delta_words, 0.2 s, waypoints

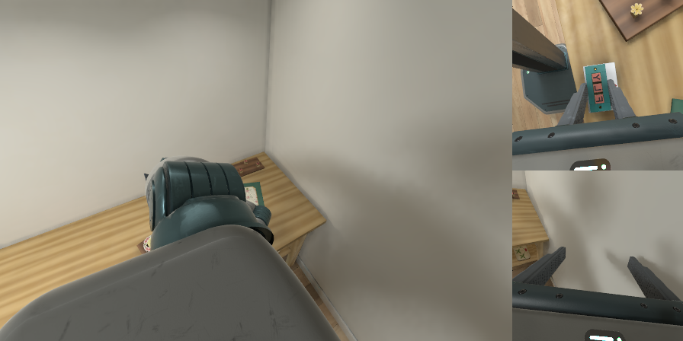R 493 209 -16, 31 57 76, 94 -31 -15, 128. L -79 807 281, -35 92 -15, -39 0 92, 41. Base. Head 66 46. Camera 849, 0 72 70, 100 0 0

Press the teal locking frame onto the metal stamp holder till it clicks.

R right 0 tipaway 0 L up 4 tipaway 0 close 10 B500500500 E499500
